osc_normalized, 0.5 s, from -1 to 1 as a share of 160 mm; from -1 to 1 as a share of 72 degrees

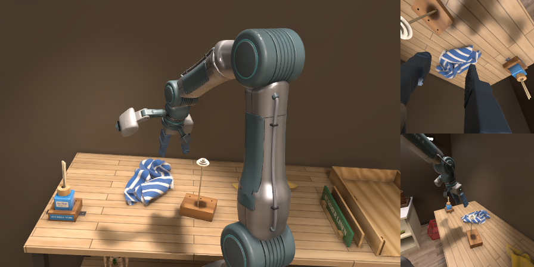R 460 232 273, 32 18 -93, -38 92 5, 62. Base. Camera -590 187 853, 90 -6 -44, -2 -100 8

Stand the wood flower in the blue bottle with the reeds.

[0.047, -0.614, 0.040, -0.005, 0.008, -0.011, -0.37, 0.000, 0.000, 0.000]
